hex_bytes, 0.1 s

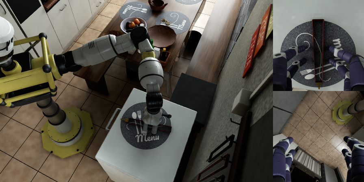R -1337 1052 365, 0 100 0, 95 0 31, 202, tips 29 -117 235, 29 116 235, -29 116 235, -29 -116 235. L 73 1364 586, 0 100 0, -26 0 -97, 95, tips 29 56 235, 29 -65 234, -29 -64 234, -29 59 234. Camera 2240, -2 84 53, 100 3 0

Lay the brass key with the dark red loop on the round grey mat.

8008008008008008000008008008008008008008008008008008008008057F37948008008008288008008008008558028008588028007C5801
